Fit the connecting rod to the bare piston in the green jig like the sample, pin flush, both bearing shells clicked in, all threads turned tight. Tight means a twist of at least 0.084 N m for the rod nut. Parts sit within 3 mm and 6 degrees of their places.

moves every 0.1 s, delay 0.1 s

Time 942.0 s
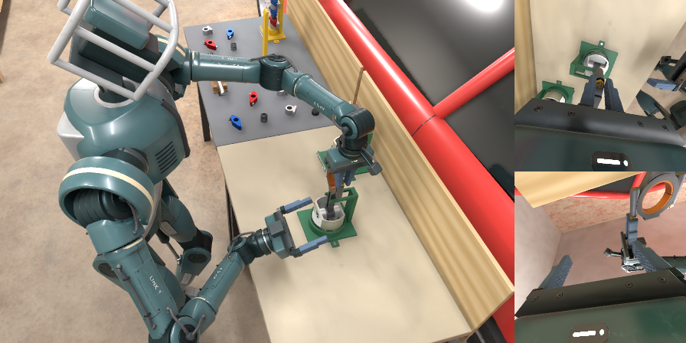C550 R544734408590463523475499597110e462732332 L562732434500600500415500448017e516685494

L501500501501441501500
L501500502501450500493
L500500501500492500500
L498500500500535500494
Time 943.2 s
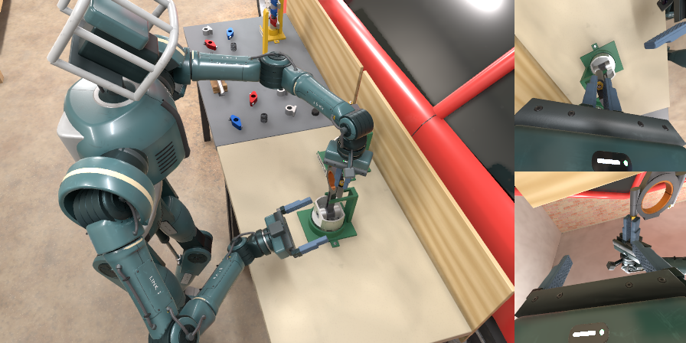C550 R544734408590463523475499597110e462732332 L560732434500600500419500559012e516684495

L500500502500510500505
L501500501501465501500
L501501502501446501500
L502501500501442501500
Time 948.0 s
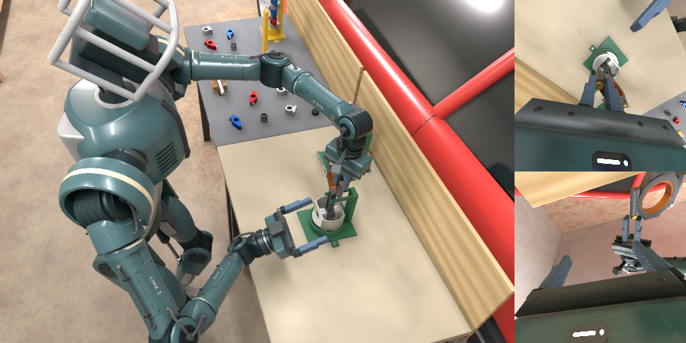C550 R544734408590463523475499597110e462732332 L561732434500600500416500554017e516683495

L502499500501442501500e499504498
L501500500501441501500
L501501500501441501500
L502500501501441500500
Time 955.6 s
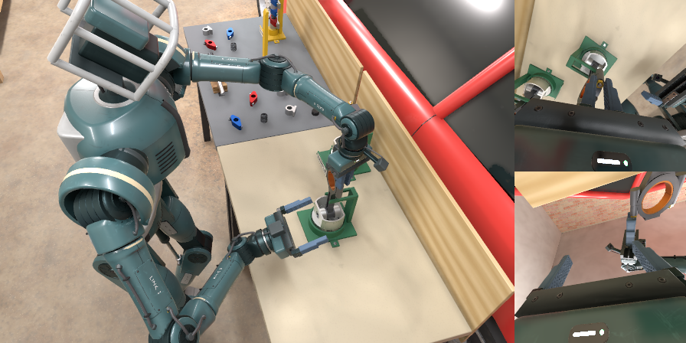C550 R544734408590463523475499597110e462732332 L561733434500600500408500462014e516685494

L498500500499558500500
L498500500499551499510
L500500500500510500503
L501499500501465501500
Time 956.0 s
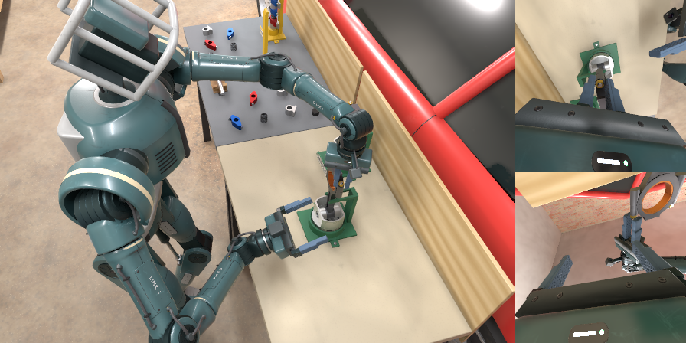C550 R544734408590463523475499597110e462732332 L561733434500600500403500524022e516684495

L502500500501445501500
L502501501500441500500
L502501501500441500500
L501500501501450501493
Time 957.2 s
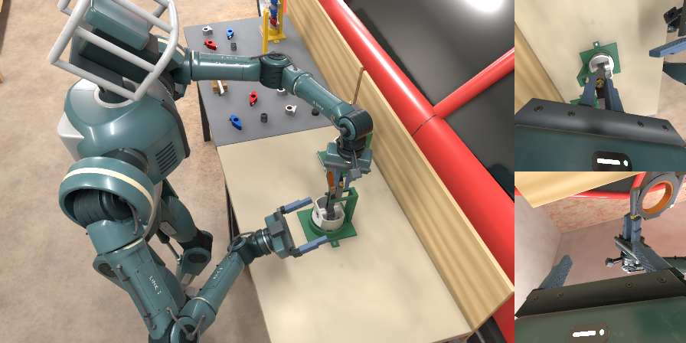C550 R544734408590463523475499597110e462732332 L561733434500600500403500524017e516684495

L502500500501445501500
L502500500501442501500
L502501501501441501500
L501501501501449501493e499506499
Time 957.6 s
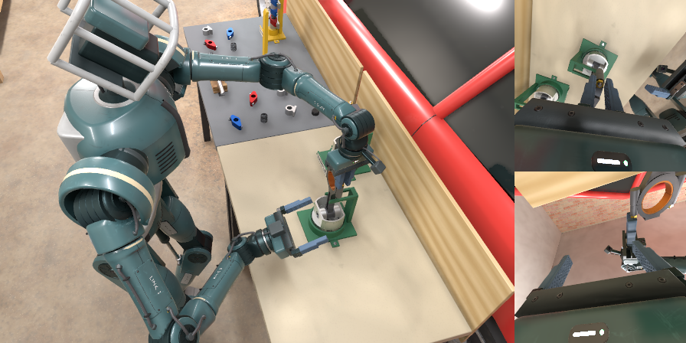C550 R544734408590463523475499597110e462732332 L562733434500600500423500437017e516684494

L500500500500491500500
L499500499499536499495
L499500499499555499500
L498500499499558499495
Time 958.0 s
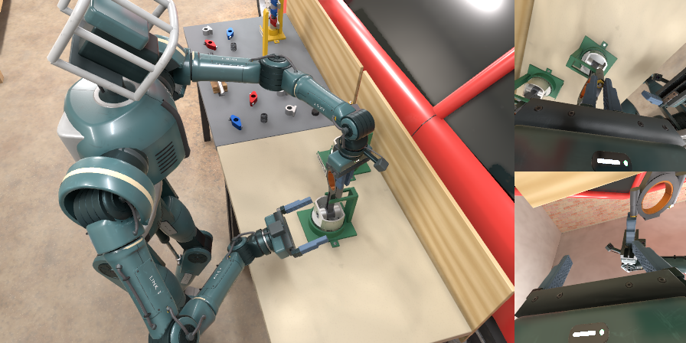C550 R544734408590463523475499597110e462732332 L561733434500600500408500462013e516685494

L498500500499559499504
L498500501499555499500
L499500500500533500500
L500500500500511500500
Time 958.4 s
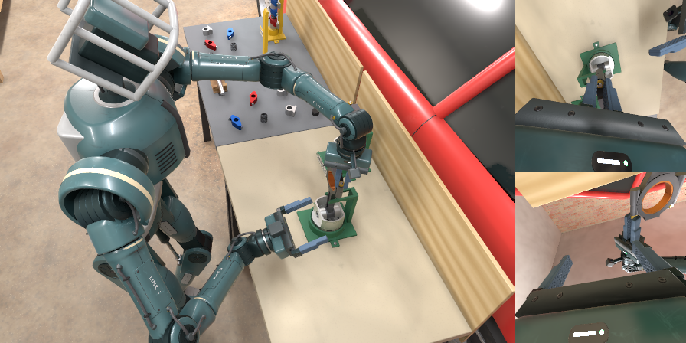C550 R544734408590463523475499597110e462732332 L561733434500600500406500533013e516684495

L500500500500502500500
hold
hold
hold
L501500500500475501510
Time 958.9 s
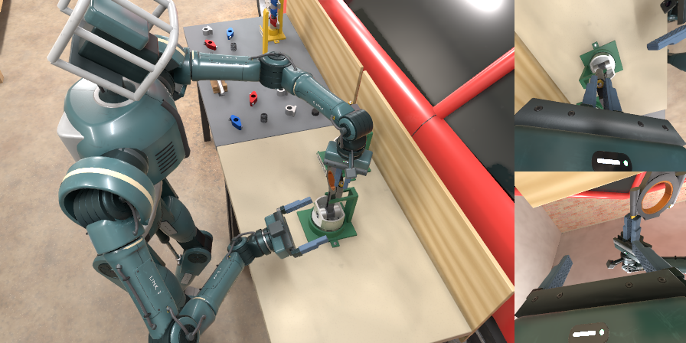C550 R544734408590463523475499597110e462732332 L561733434500600500406500535012e516684495

L502499500501450501505
L502500500501442501500
L501500500501442501500
L501500501501441501500
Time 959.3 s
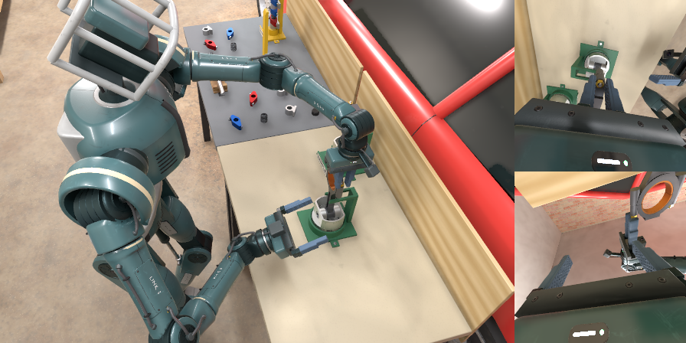C550 R544734408590463523475499597110e462732332 L561733434500600500410500456017e516685494

L502500501501450500493
L501501501500491500500
L499501500499535499495
L498501499499555499500
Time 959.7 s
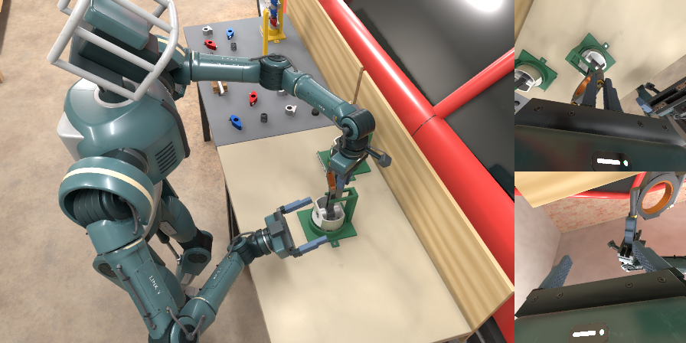C550 R544734408590463523475499597110e462732332 L562733434500600500418500442013e516685494

L498501500500558499500
L498500500500559500500
L498500500499550500510
L500500500500509500505
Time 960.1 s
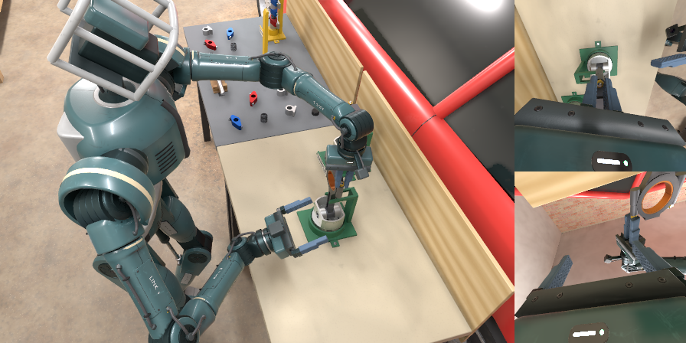C550 R544734408590463523475499597110e462732332 L561733434500600500403500523018e516684495

L502500500501465500500
L502500500501445501500e499506498
L501500500500441501500
L502500501500441501500
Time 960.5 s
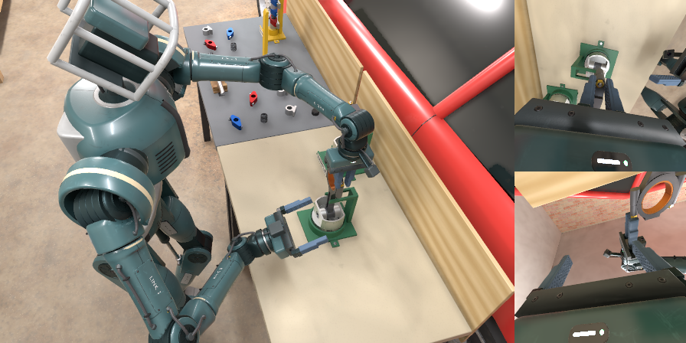C550 R544734408590463523475499597110e462732332 L561733434500600500410500456017e516685494

L502500501501449500493
L500500500500491500500
L499500499499536500495
L499500499499555499500
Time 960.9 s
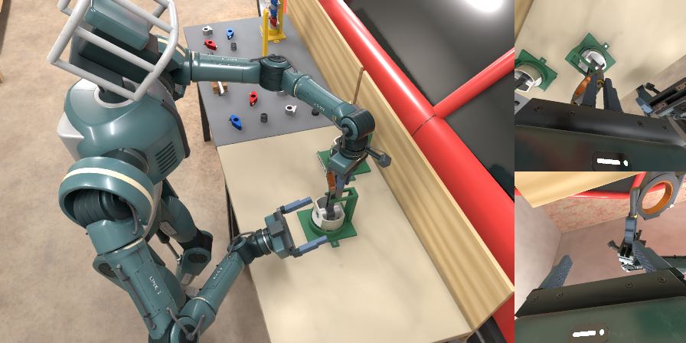C550 R544734408590463523475499597110e462732332 L562733434500600500418500442013e516685494

L498500499499559499500
L498500500500559499500
L498500500500550499510
L500500500500509500505
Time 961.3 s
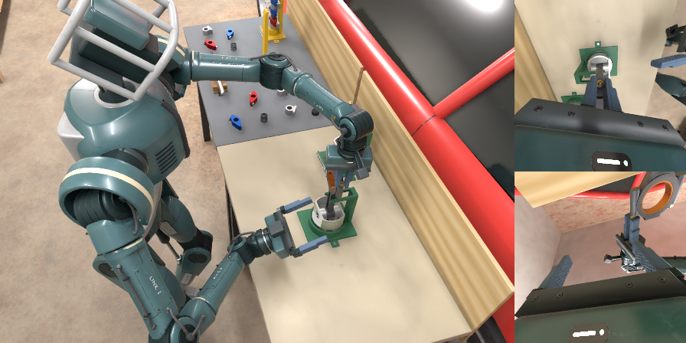C550 R544734408590463523475499597110e462732332 L561733434500600500403500523016e516684495

L501500500500465501500
L502500500500445501500
L502500501501441501500
L501500501501441501500
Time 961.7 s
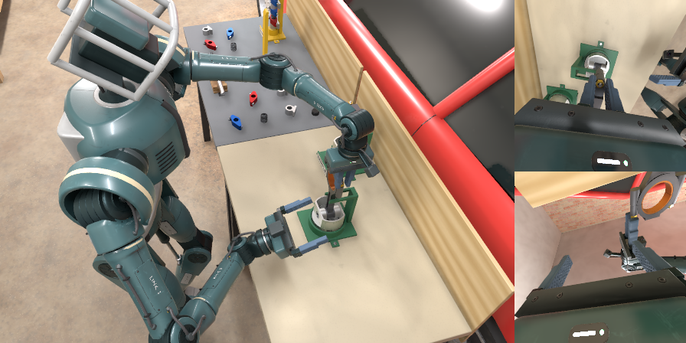C550 R544734408590463523475499597110e462732332 L561733434500600500406500466017e516684494

L501501501501450500493
L501501501500491500500
L499500499499535500495
L499500499499555499500
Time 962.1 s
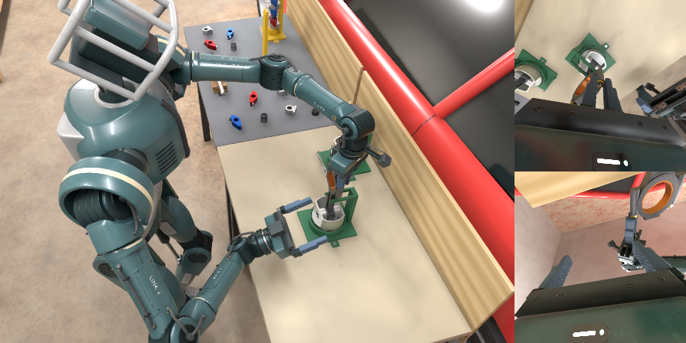C550 R544734408590463523475499597110e462732332 L562733434500600500425500434013e516685494

L498500499499559499500
L498500500500559499500
L498500500500551499510
L500500500500509500505
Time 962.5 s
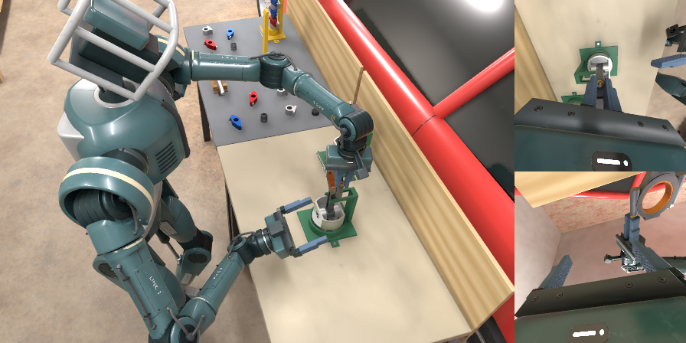C550 R544734408590463523475499597110e462732332 L561733434500600500403500523012e516684495

L501499500500464501500
L502500500500445501500
L502500500501442501500e499505498
L501500501501441501500
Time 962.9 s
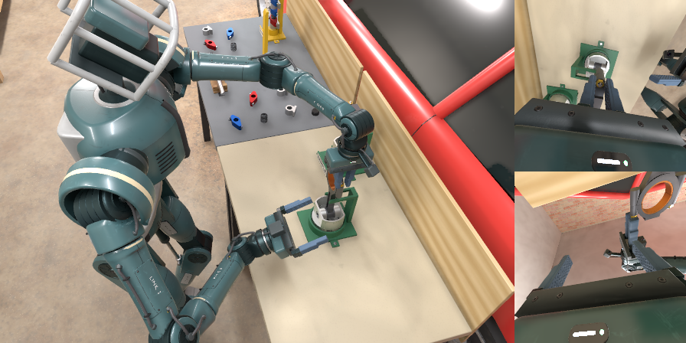C550 R544734408590463523475499597110e462732332 L561733434500600500410500456017e516685494

L501501501501449501493
L501500501500491500500
L499500499499536499495
L499500499499555499500
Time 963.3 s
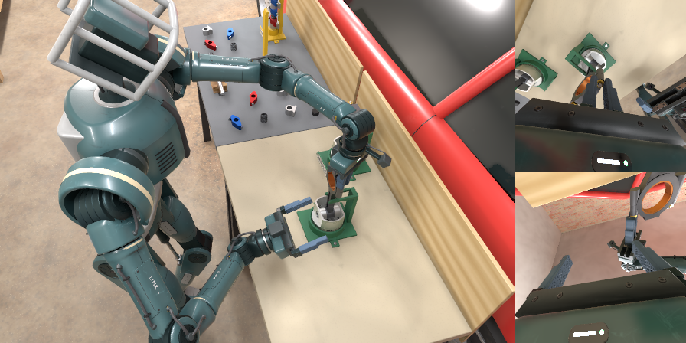C550 R544734408590463523475499597110e462732332 L562733434500600500425500434013e516685494

L498500499499558499500
L498500500499558499504
L498500500500551500510
L500500500500509500505
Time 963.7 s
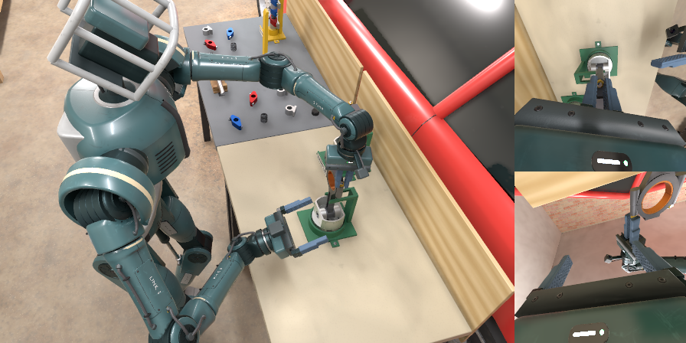C550 R544734408590463523475499597110e462732332 L561733434500600500403500523021e516684495

L501500499500465501500
L502500500501445501500
L502500501501441501500
L502500501501441501500
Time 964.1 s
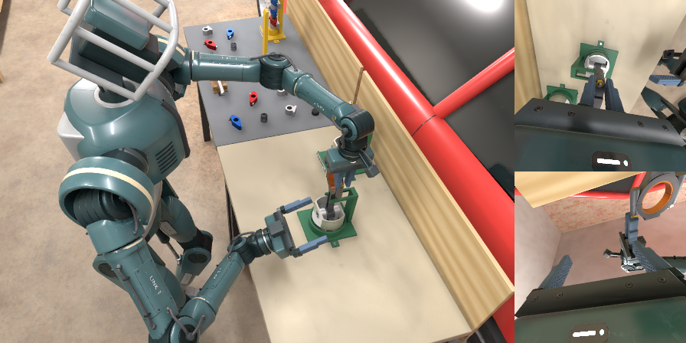C550 R544734408590463523475499597110e462732332 L561733434500600500406500466017e516684494

L501500502501450500493
L500500500500491500500
L499500499499535499495
L499500499499555499500
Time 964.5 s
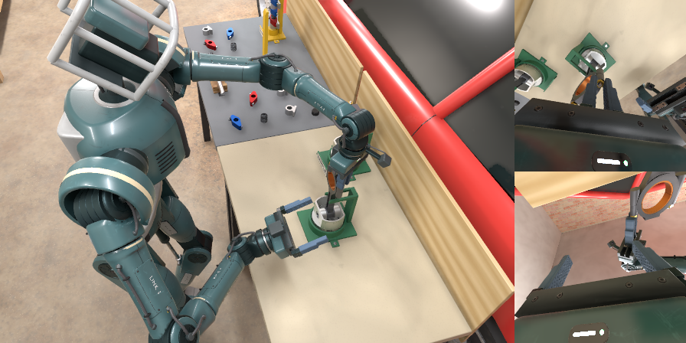C550 R544734408590463523475499597110e462732332 L562733434500600500425500434013e516685494

L498500499499559499495
L498500500499559499504
L498500500500554500500
L499500500500533500500
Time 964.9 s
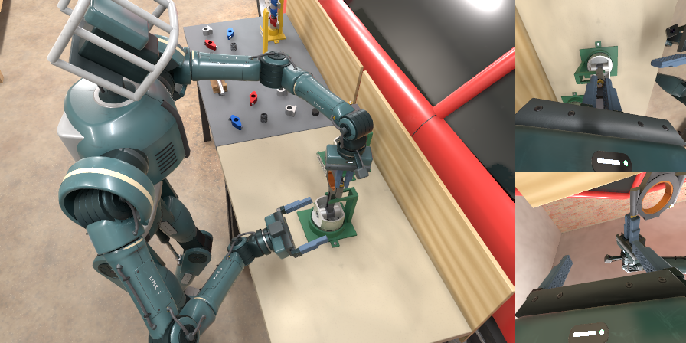C550 R544734408590463523475499597110e462732332 L561733434500600500403500525012e516683495

L500500500500512500500
L500500500
hold
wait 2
L501500500500475500510e500504499
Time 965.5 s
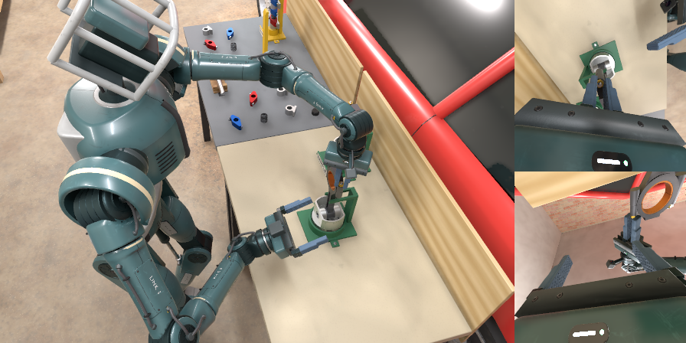C550 R544734408590463523475499597110e462732332 L561733434500600500406500535012e516683495

L502500500500450501505
L502500500501442501500
L501500500501442501500
L501500501501441501500
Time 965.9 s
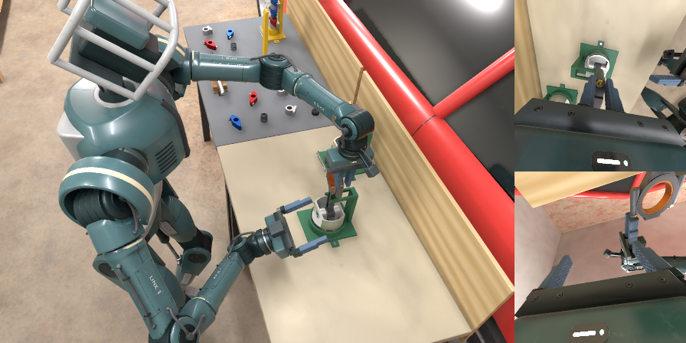C550 R544734408590463523475499597110e462732332 L561733434500600500410500456017e516685494

L502501502501449501493
L501500500500491500500
L499500499499536499495
L498500499499556499500
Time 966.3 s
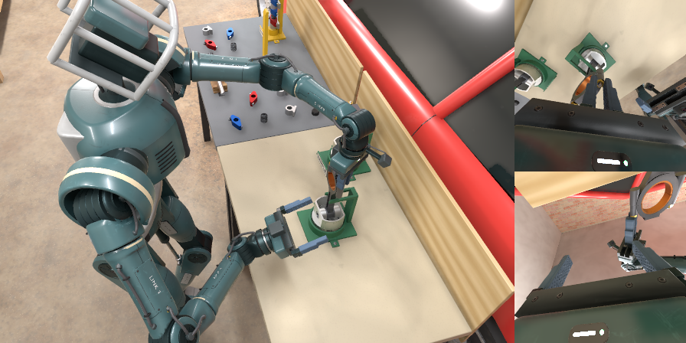C550 R544734408590463523475499597110e462732332 L562733434500600500418500442013e516685494

L498500499499558499500
L498500500499559499504
L498500500499551499510
L500500500500509500505
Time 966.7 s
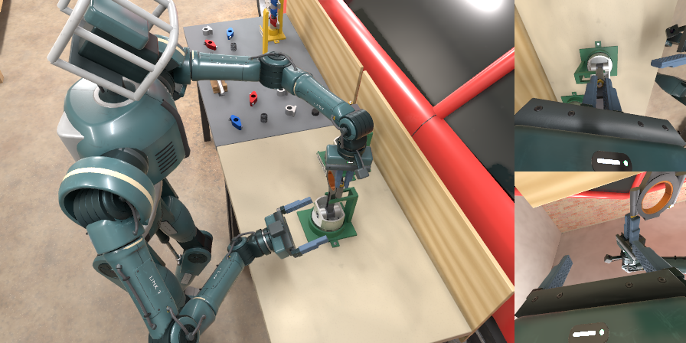C550 R544734408590463523475499597110e462732332 L561733434500600500401500515016e516684495

L502500500501464501500
L502500500501445501500
L501500500500441501500
L501500501500441501500e500506499
